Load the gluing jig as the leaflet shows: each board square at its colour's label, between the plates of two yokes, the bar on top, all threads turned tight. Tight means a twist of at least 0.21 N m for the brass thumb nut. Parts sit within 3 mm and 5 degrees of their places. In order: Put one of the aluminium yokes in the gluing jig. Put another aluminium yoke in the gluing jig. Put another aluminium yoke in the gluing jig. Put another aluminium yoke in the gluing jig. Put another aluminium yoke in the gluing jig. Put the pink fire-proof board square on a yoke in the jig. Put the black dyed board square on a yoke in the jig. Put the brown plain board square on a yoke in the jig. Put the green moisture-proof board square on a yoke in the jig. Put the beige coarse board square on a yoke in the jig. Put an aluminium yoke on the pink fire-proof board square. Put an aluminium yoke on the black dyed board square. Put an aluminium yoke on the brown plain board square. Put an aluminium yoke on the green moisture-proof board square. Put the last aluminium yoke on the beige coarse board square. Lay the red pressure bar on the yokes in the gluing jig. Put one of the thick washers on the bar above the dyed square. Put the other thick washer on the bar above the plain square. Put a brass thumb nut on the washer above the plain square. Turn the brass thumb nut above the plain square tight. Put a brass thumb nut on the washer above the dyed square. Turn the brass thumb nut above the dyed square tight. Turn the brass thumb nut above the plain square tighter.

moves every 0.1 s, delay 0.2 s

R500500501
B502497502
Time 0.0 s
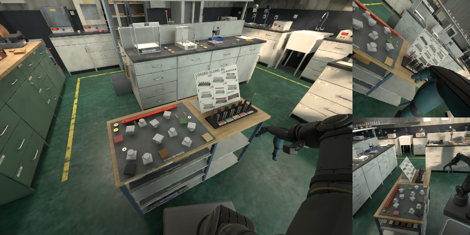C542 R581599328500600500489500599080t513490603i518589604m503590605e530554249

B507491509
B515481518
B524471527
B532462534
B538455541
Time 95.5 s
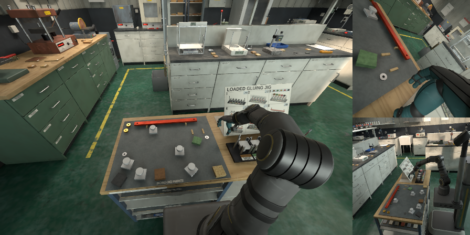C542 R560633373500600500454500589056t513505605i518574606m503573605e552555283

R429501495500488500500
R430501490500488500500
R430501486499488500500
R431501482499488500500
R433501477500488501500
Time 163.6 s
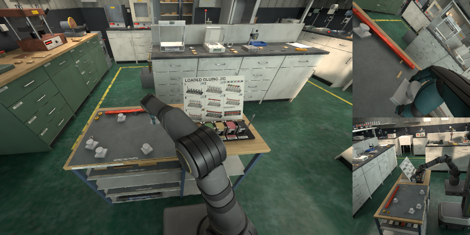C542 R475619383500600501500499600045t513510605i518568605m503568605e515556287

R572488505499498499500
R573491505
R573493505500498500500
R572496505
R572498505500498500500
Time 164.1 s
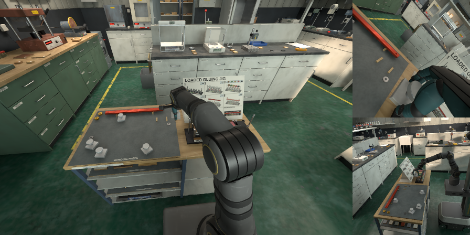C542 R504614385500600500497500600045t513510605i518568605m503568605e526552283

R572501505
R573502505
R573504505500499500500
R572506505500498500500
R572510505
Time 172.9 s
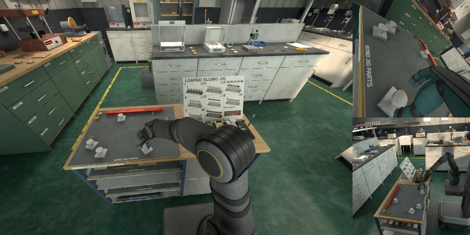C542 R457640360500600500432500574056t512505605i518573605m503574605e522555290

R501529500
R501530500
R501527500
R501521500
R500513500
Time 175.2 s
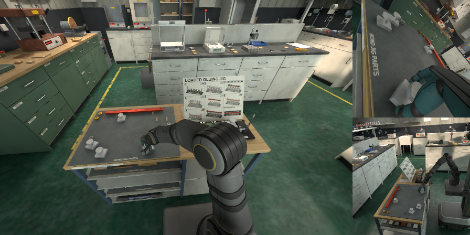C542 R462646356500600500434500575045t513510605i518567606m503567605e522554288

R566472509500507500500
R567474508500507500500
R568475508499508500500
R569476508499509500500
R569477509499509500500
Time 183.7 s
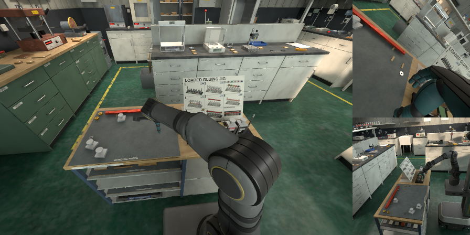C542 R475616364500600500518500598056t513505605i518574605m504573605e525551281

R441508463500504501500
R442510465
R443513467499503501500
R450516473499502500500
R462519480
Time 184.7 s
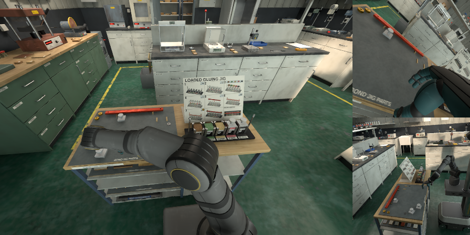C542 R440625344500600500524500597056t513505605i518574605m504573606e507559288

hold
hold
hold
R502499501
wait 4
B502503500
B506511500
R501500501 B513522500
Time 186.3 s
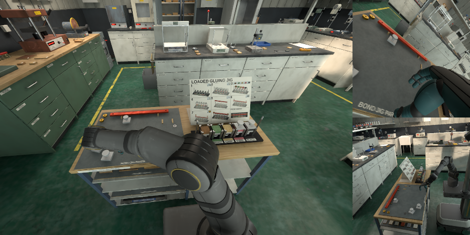C542 R431627345500600500524500597056t513505605i518574605m504573605e498561289

B534557500
B531552501
B527545501
B521535501
B514523500
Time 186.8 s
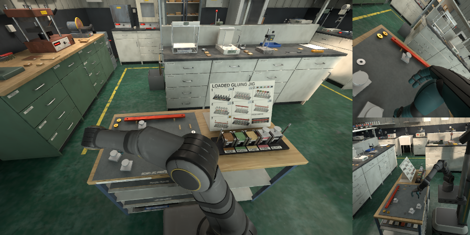C542 R437624341500600499523500597056t513505605i518574605m504573605e502558286

B506511500
hold
hold
hold
hold
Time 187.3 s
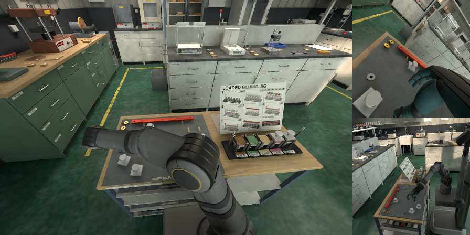C542 R443624339500600500524500597056t513505605i518574605m504573606e510559283

R494506500
R488513500
R480526499
R477535499
R479536498
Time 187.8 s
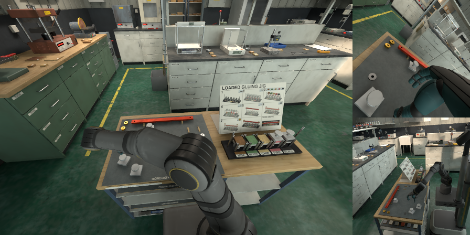C542 R440627339500600499524500597056t513505605i518574605m504573605e506561285

R484532499
R491519500
hold
R500502500
R501500500
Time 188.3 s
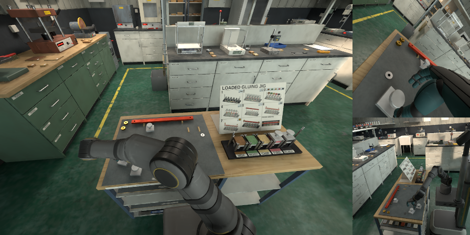C542 R433640339500600499524500597056t513505605i518574605m504573605e499567287

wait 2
R501499500500501500500
R501501500
R500509500
R500519501
R500527500
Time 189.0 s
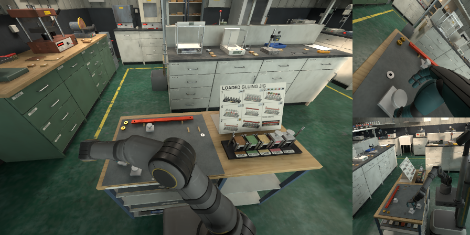C542 R433640339500600500525500597056t513505605i518574605m504573605e499567287

R501530500
R501526500
R501522501
hold
R501506501
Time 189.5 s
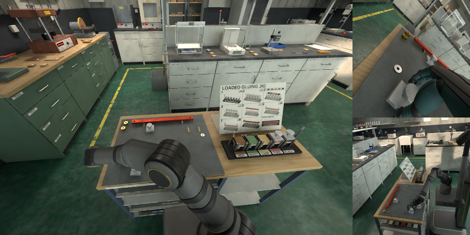C542 R433651338500600500525500597056t513505605i518574605m504573605e496571289

R501501500
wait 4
R500500500
hold
hold
hold
Rt500504500i500495500m500495500
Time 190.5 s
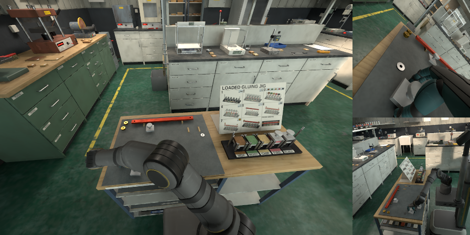C542 R433653338500600500525500597056t513505605i518574605m504574605e496571289

hold
Rt500504500i500495500m500495500
Rt500504500i500495500m500495500
Rt500504500i499500500m500495500
Rt500499500m500498500
Rt500506500i500496500
Rt500512499i500491499m500496499
Rt501518498i500489499m500495499
Rm500494499
R503494501t501517498i500489499m500493499
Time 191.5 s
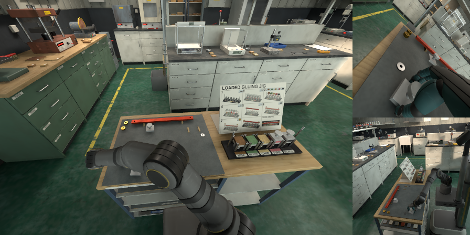C542 R433653338500600500525500597045t513510605i518568605m504568605e495571289

R507486502
R517475507t501517497
R531467513500499500500
R544463520500498500500
R552462526500497500500
R555464530500497500500
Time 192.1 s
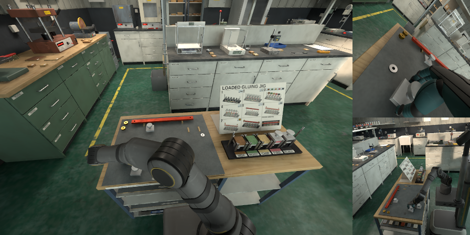C542 R439645341500600500524500597045t513510605i518567606m504568605e503564287

R555465533500497500500
R555467534500497500500
R555468535500497500500
R556469535500497500500
R556469535500496499500
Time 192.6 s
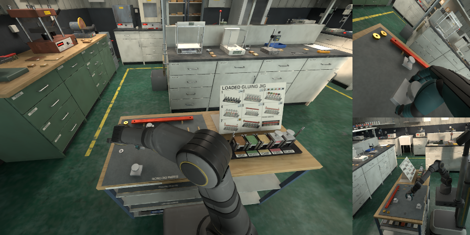C542 R461631353500600500519500598045t513510604i518567606m504568605e519555283

R557470533500496499500
R559471531500496499500
R561472528500496500500
R562472526500496500500
R564473522500496500500
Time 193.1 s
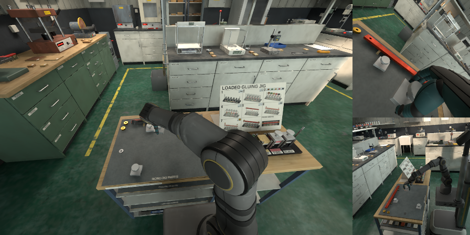C542 R484619367500600500514500599045t513510604i518567606m504568605e528552279

R565475517500496500500
R567476511500495500500
R568478506500495500500
R569480500500495500500
R570482496500496500500
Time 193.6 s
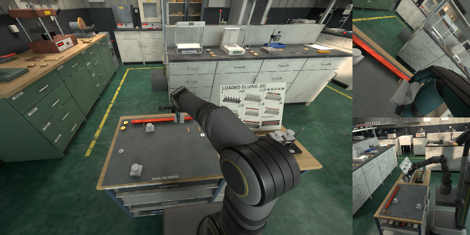C542 R510609374500600500508500600045t513510604i518567606m503568605e534550273

R570484491500496499500
R570487487500496499500
R569491484500495499500
R569495482500496500500
R569499481500496500500
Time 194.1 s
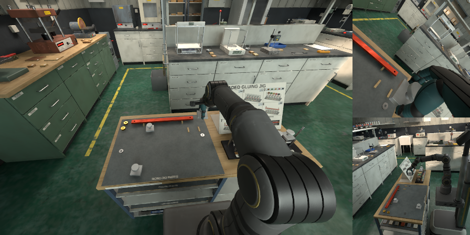C542 R538602372500600500502500600045t513510604i518567606m503568605e538549267

R569505480500496500500
R567512482500496499500
R565521483499496499500
R560532487499497499500t502517498i499488498
R553543491499497500500
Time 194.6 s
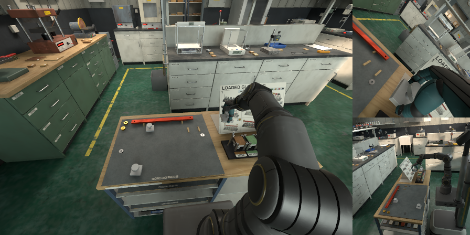C542 R566604364500600500496500600045t513510604i518567606m503568605e540549266

R541553495500497500500
R529559498500497500500
R519557499
R510548499500499499500
R505533499
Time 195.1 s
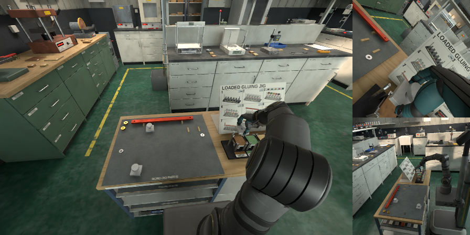C542 R585623361500600500491500600045t514510605i517567605m503567605e544551278

R501517500
hold
R500501500
Rt500518498i499489499
hold
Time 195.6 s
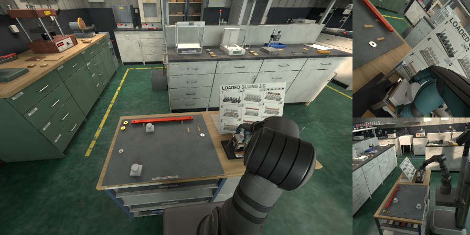C542 R587634360501600500491500600045t514510605i517567605m503567605e545553282

hold
R499500501499499497500
R498500502499497495500
R498501502499497495500
R499501501
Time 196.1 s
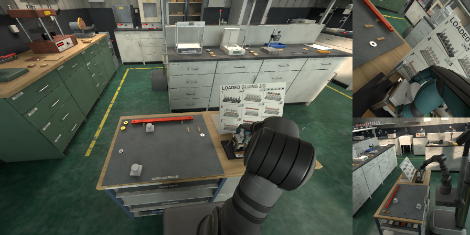C542 R586634360502600499490501600045t513510605i517567606m503567605e545552282

R500503500
R500504500500500499500
R500505500
R500505501
R500504501t499518497i500489498m501494499
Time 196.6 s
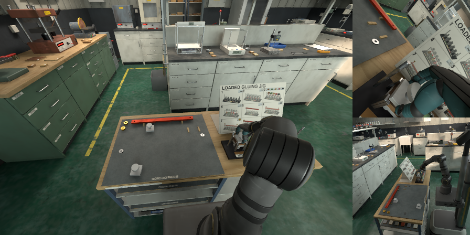C542 R586635361506600499488502599045t513510605i517567606m503567605e545552282

hold
R500501500
hold
hold
Rt500513498i500492499m500496499
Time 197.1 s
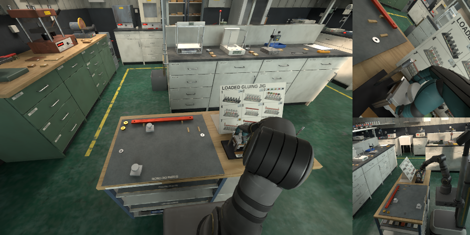C542 R586636361506600499489502599045t513510605i517567605m504567605e545553282

Rt500504500i500497500m500499500
Rt500499500i500501500m500501500
Rt500499500i500501500m500501500
Rt500499500i500502500m500502500
Rt500498500i500502500m500503500
Rt500496500i500505500m500505500
hold
Rt500499500
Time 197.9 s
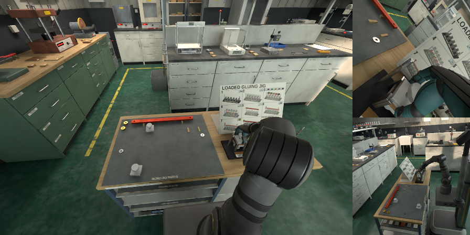C542 R586637361506600499488502599052t513506605i517571605m504571605e545553282

hold
R500499501
R500490500
R498479500i501500500
R487469500
R473467500
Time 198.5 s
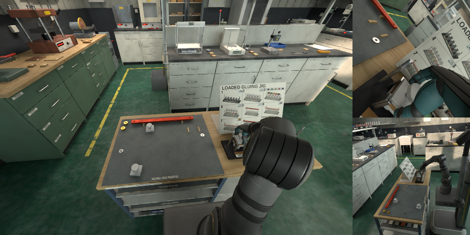C542 R586634361506600499488502599056t513505605i517574605m504574605e545552281

R455476502500501501500
R442486506
R434495510500502501500
R431499513
R430501515500502501500
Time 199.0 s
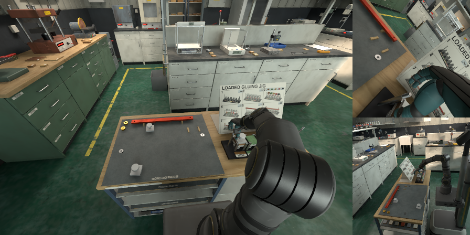C542 R569625362506600499490502599056t513505605i518574605m504574605e541550271

R430502515
R430503514500502502500
R430503512
R430504508501502502500
R430504504501502502500
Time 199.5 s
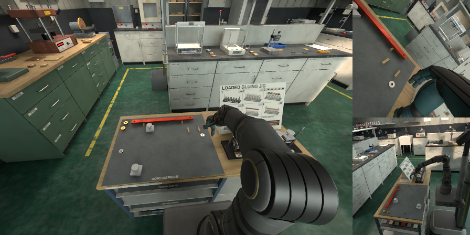C542 R540626368505600499492502600056t513505605i518574605m504574605e538550270

R430505497
R430505491500502502500
R432506484500503501500
R434506478500503501500
R437507471500503501500
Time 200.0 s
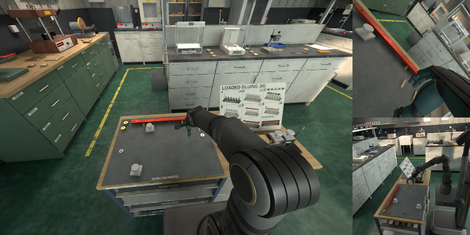C542 R511628366503600499494501600056t513505605i518574605m504574605e535550272

R440507466500502502500
R442507461500502502500
R445507458500502502500
R446508455500502501500
R448508454500502501500
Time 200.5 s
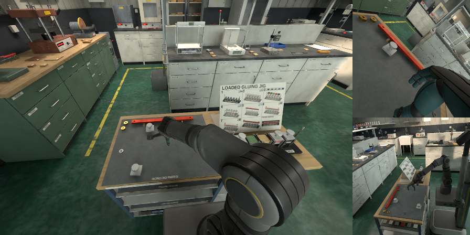C542 R486631352502600499498501600056t513505605i518574605m504574605e532550270

R448509454500502501500
R448510455500502501500
R448511458
R450513462500501501500
R458514471
